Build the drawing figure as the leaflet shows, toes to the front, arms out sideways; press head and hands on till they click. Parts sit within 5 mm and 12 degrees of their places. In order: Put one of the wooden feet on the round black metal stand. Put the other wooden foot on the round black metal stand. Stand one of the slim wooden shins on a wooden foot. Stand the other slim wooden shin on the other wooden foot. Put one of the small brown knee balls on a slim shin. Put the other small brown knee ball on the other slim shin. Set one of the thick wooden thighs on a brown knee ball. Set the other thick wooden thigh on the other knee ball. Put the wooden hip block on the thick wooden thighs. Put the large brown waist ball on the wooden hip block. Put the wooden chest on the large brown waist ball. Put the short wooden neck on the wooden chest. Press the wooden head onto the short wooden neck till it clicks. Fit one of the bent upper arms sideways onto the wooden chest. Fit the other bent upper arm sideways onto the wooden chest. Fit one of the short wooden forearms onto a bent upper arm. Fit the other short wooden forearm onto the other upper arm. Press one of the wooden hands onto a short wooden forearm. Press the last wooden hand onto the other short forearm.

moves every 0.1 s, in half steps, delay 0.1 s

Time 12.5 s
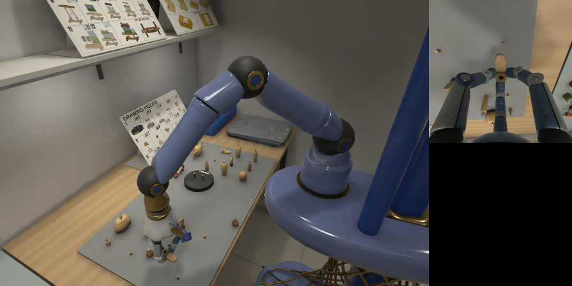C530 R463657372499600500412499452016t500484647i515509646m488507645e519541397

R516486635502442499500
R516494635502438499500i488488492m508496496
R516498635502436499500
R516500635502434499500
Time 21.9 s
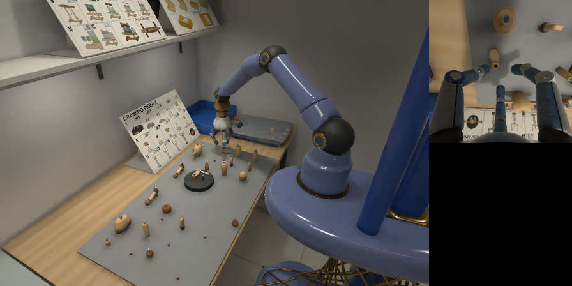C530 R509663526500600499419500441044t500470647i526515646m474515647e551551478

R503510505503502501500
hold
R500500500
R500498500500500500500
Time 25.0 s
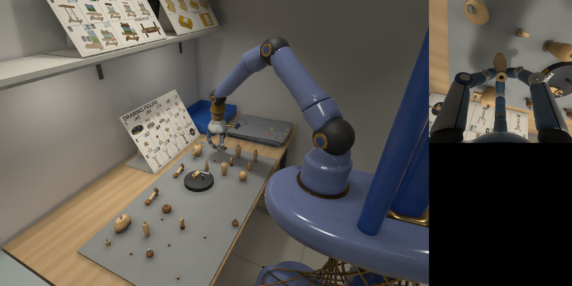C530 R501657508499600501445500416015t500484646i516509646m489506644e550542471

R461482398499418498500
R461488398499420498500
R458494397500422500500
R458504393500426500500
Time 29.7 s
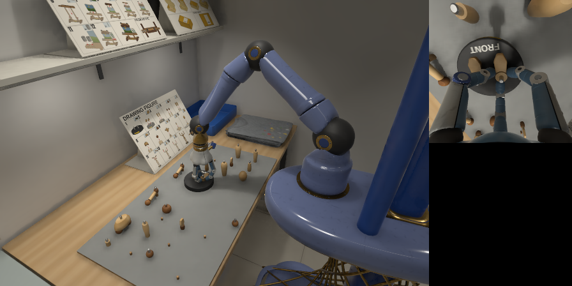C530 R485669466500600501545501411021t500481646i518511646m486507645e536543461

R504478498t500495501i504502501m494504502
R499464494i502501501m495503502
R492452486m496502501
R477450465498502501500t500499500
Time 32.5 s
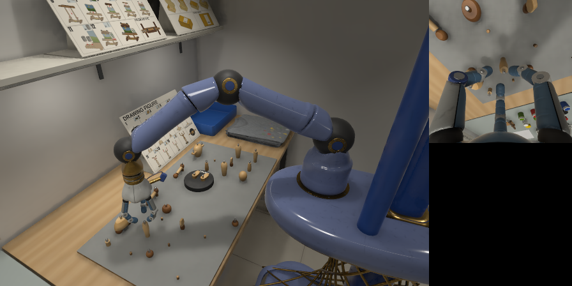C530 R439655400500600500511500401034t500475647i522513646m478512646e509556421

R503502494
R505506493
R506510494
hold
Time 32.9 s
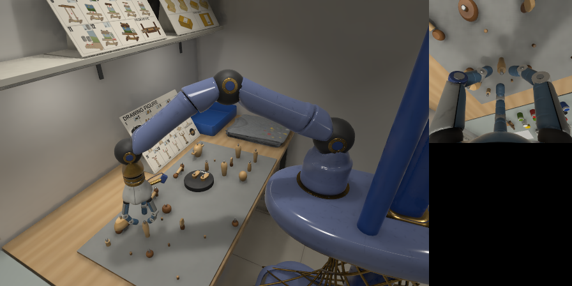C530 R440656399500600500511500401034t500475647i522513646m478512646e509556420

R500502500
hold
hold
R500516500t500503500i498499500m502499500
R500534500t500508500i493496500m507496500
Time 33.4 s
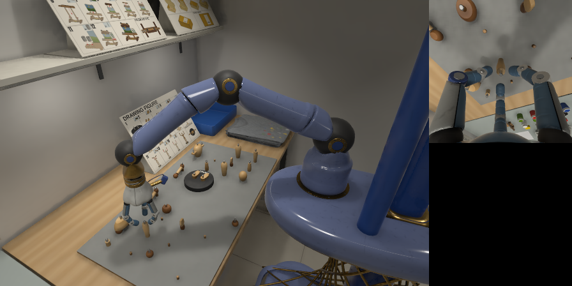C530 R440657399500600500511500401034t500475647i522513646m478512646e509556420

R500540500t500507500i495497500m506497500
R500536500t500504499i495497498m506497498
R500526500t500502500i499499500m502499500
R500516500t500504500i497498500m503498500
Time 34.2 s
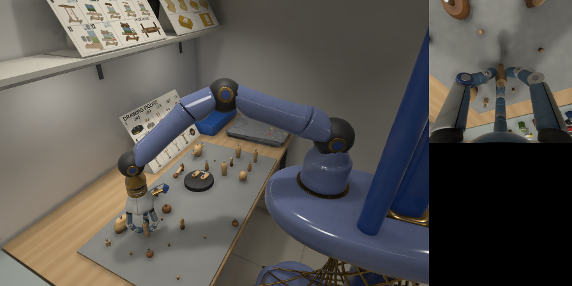C530 R440666399500600500511500401018t500484646i515509646m485508646e506561420

R500498500
R500486500
R501470502
R506454511
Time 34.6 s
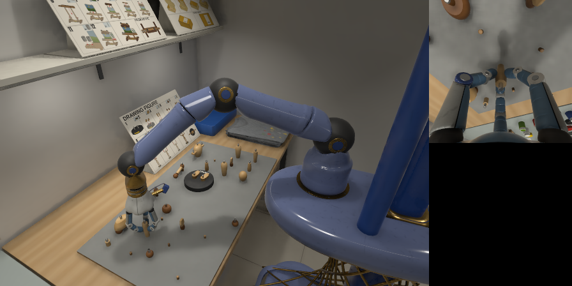C530 R440665399500600500511500401016t500485645i514508645m486508645e507561420

R513448525
R528452556
R543460588
R551468607
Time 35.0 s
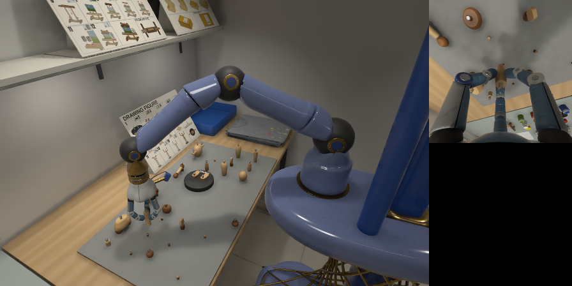C530 R443656404500600501511501401016t500485645i514508645m486508645e511552424

R553476612
R555480611
R555480611
R554480614
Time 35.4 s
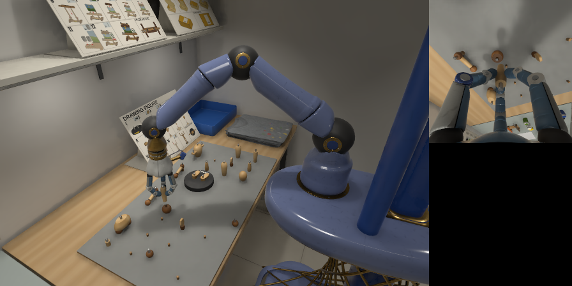C530 R454650427499600500511500401016t500485645i514508645m486508645e521542437

R553482612
R553484612
R555486611
R553498608502500499500m512496494
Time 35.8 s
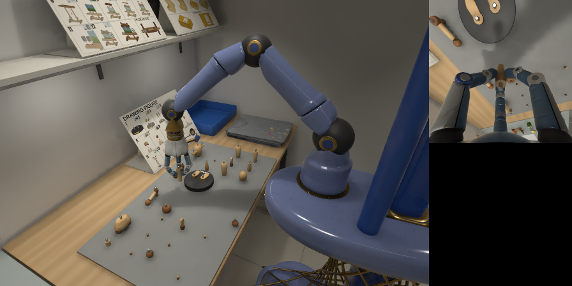C530 R466646450500600500511500401016t500485645i514508645m486508645e532536447

R548510597
R531524565
R514532531
R503524510
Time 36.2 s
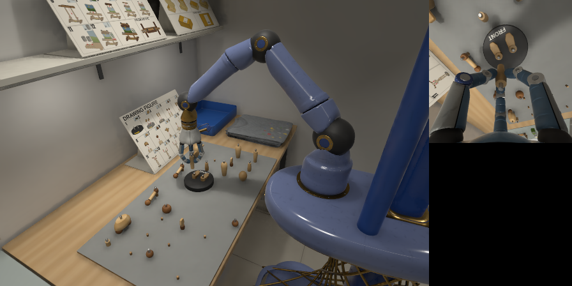C530 R476649470500600500511500401016t500485645i514508645m486508645e539537457

R502512504
R501504502
hold
hold
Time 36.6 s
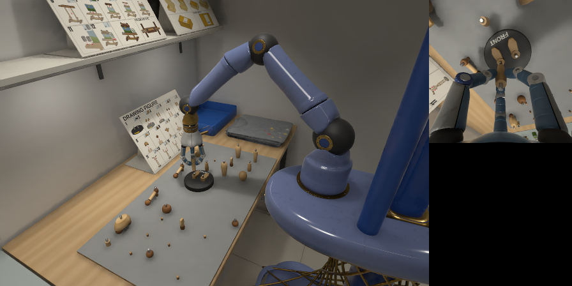C530 R476652471500600500511500401016t500485645i514508645m486508645e538538457

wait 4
R500502500
R500506500
R500510500
R500510500
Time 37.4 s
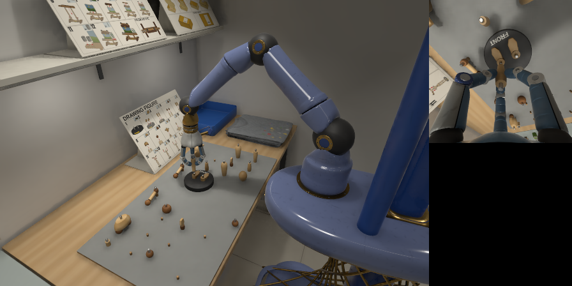C530 R476652471500600500511500401016t500485645i514508645m486508645e538538457

R500510500
R500508500
R500508500
R500508500
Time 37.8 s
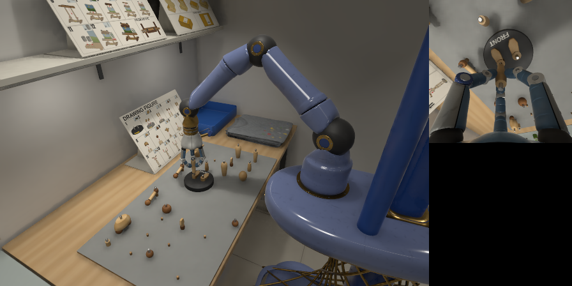C530 R476654471500600500511500401016t500485645i514508645m486508645e537539458

R500508500
R500508500
R500510500
R500510500
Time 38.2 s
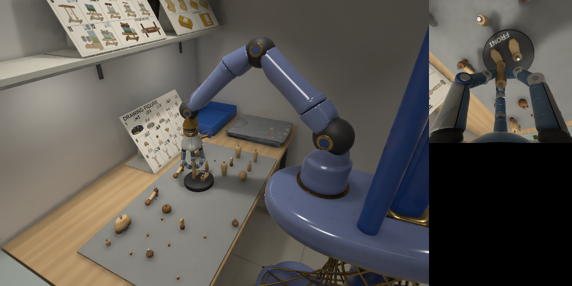C530 R476656471500600500511500401016t500485645i514508645m486508645e536541458

R500510500
R502510499
hold
hold
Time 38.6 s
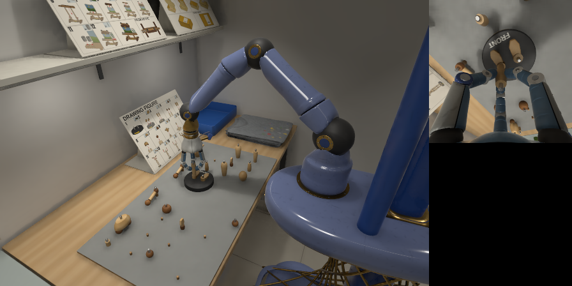C530 R476658471500600501511501401016t500485645i514508645m486508645e536541458

hold
R500502500t500505498i492496496m508497497
R500500500t500501499i498499499m502499499
Rt500499500i501500500m499500500
R500498500t500499500i501501500m499501500
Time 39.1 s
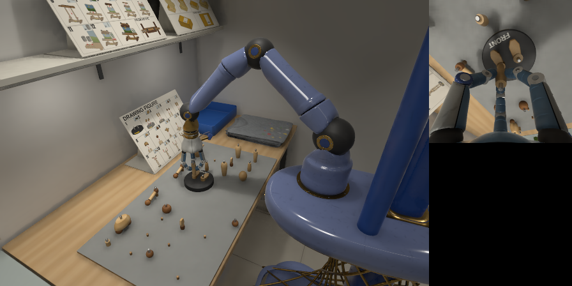C530 R476658471500600501511501401018t500484645i515509645m486508645e536541458

R500496500t500498500i501501500m499501500
R500494500t500498500i502501500m498501500
R502486499t500492500i506503500m494504500
R502474499t500490501i508505501m492505501
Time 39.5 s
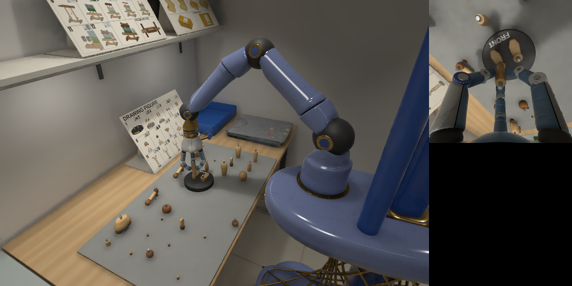C530 R476657471500600500511500401025t500480646i518510645m483510645e536540458

R501454502i507504501m492504501
R506438503t500495501m495503501
R536432517500508500500
R568436534500516500500
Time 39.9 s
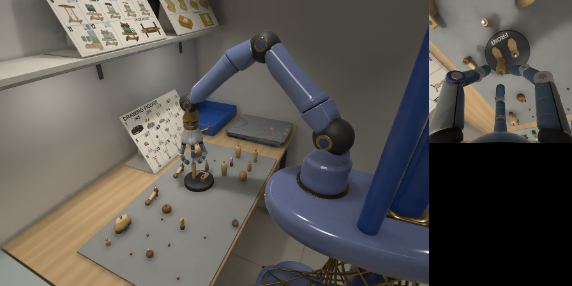C530 R479645472500600501509501400041t500471647i525514646m475514647e542533456

R595462549499522498500
R609496555499528498500
R615516558497534499500
R615520558497538499500
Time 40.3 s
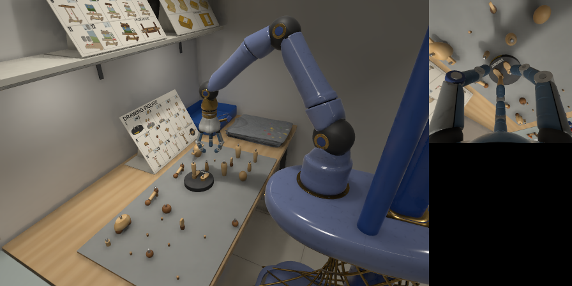C530 R497641481500600501492501400042t500471647i525514646m475515647e553527455

R615520558499538498500
R614522557502538499500
R615522558500538500500
R615522558499536498500
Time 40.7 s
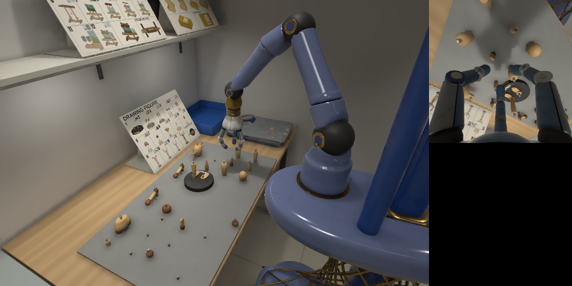C530 R522646493499600500465500406042t500471647i525514646m475515647e564524457

R612528556499530498500
R600532551501524497500
R571532535502516499500
R540530519502508499500
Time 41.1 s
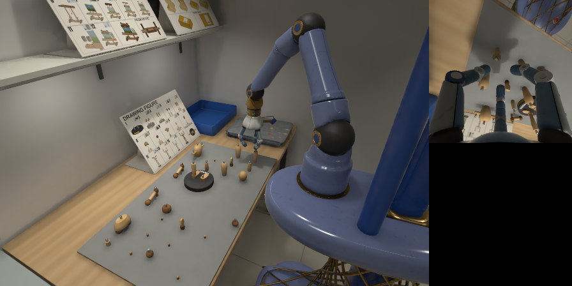C530 R544652504500600500446500416042t500471647i525514646m475515647e573525462

R518520508
R506510503500502500500
hold
R500500500
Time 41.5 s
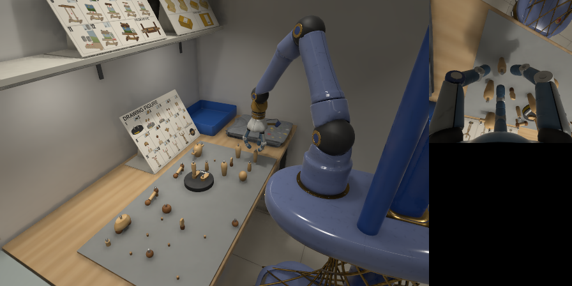C530 R547656506500600500444500417042t500471647i525514646m475515647e575527466

hold
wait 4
R498518496t500506500i496498500m505497500
R499538494t500512500i491495500m510494500
R499546494t500513500i490494500m510494500
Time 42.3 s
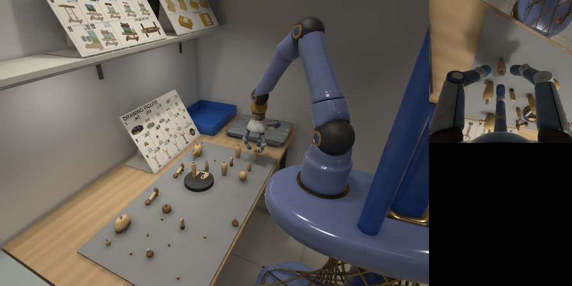C530 R547658505500600500444500417037t500474647i523513646m477513647e574528466

R499540498t500506500i490494500m509494500
R500528500t500505500i496497500m505497500
R500518500t500502499i499500499m501499499
Rt500507497i495497497m506497496
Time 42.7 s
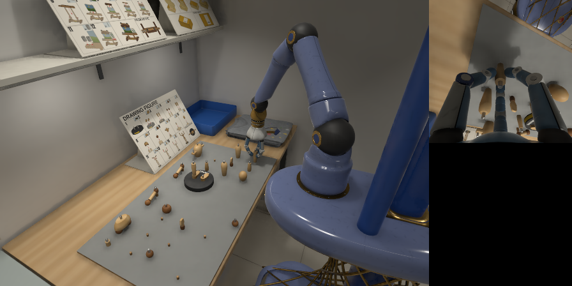C530 R547665505500600500444500417018t500483647i515509647m485508648e572533471

Rt500510495i489494494m511494493
Rt500511494i486492492m514492492
Rt500511495m513492493
R500500500i487492493
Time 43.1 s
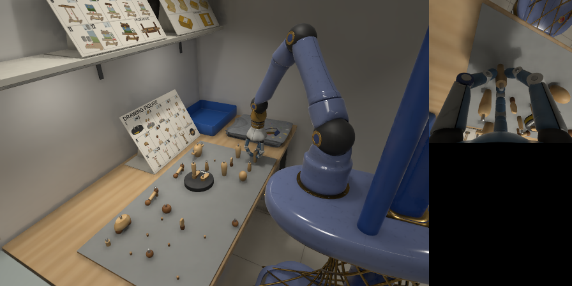C530 R547666505500600500444500417015t500485646i514509646m486508646e571533471

hold
R500498500
R500486500
R499470498
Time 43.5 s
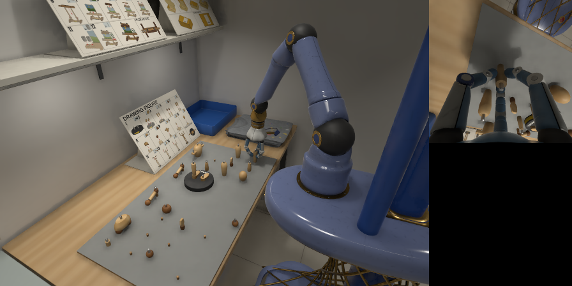C530 R547666505500600500444500417015t500485646i514508646m486508646e571533471

R493454495
R483442489500498500500
R459432474500490500500
R434426458499482498500
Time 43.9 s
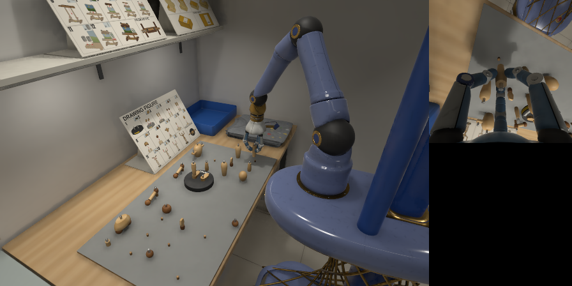C530 R544656503500600500445500416015t500485646i514508646m486508646e573528466

R417430447499476498500
R412436443498470501500
R407446441498466501500
R403458438498462501500
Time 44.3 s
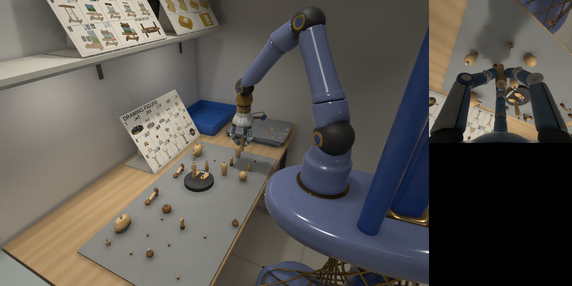C530 R527641492500600500462500408015t500485646i514508646m486508646e570521455

R398478437498462501500
R397496435498462501500
R399516434498464501500
R400530436500466500500
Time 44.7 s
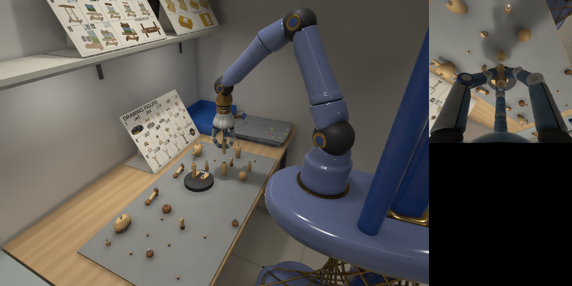C530 R506638479500600500489500401015t500485646i514508646m486508646e562521452

R407544441500470500500
R418550449499476503500
R445546466499486503500
R473538483501494502500
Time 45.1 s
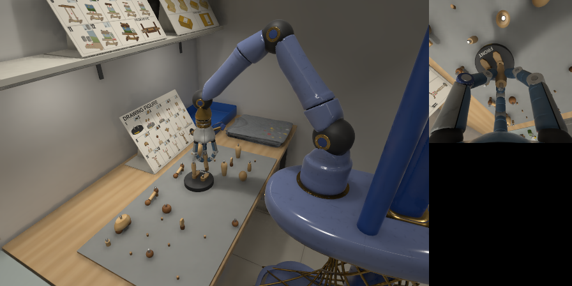C530 R487647468501600499509499400015t500485646i514508646m486508646e548529454

R492524493501498502500
R497512499
hold
R500500500
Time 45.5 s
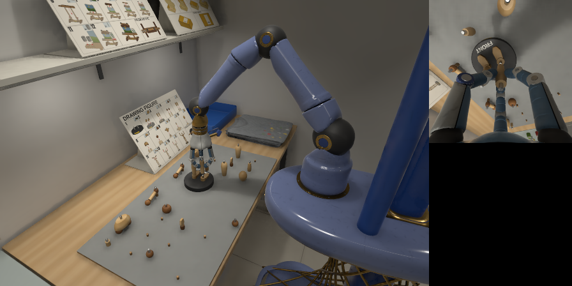C530 R485652466500600500511500401015t500485646i514508646m486508646e543533455

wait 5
R501502502
R501506502
R501510502
R500512500
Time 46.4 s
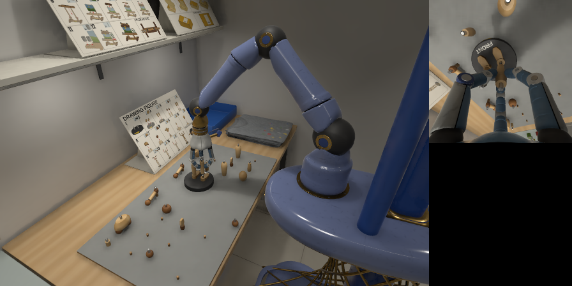C530 R485653466500600500510500401015t500485646i514508646m486508646e543533455

R500510500
R500508500
R503506501
R503506501
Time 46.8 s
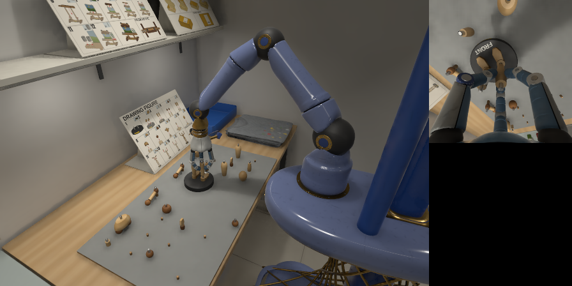C530 R485655466500600500510500401015t500485646i514508646m486508646e542534456

R500508500
R500510500
R500510500
R500510500
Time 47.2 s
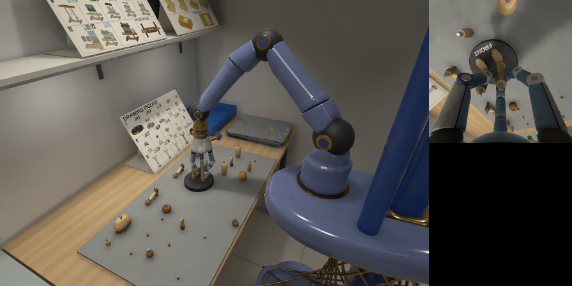C530 R486657467500600500510500401015t500485646i514508646m486508646e541535457

R500510500
R500510500
hold
hold
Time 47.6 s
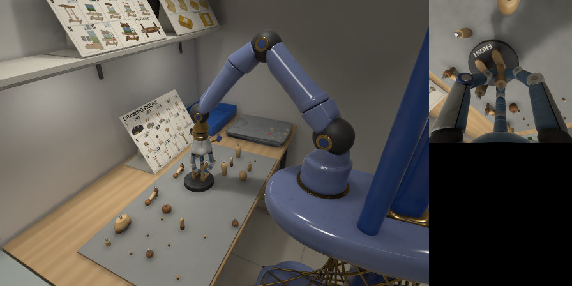C530 R486658467500600500510500401015t500485646i514508646m486508646e540536457

R500502500t500507497i492495496m508495496
Rt500502499i498499499m502499499
R500500500t500499500i501500500m499500500
R500498500t500498500i501501500m499501500
Rt500498500i501501500m499501500
R500494500t500498500i502501500m498501500
R502484499t500493500i506503500m494503500
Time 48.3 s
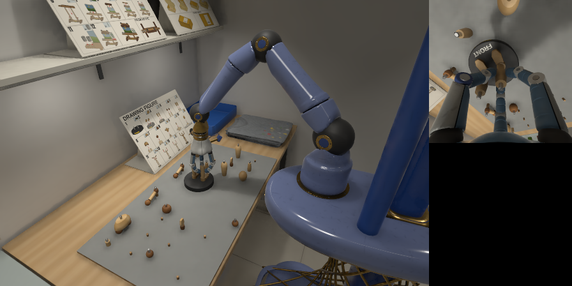C530 R486658467500600500510500401021t500482646i516510646m484510646e541536457

R502474499t500488500i510506500m490506500
R500458500i508504500m491505500
R501442497i505503500
R511430478t500498500
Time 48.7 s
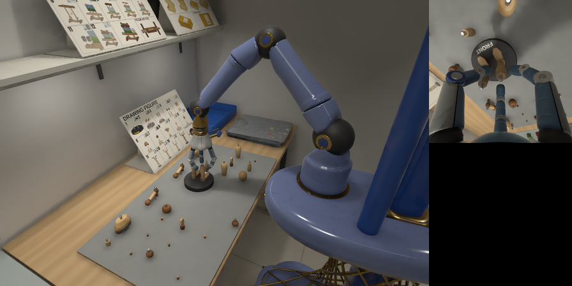C530 R486651467500600500510500401041t500471647i525514646m475514646e543533456

R523430454
R534468425
R545512406
R547536397
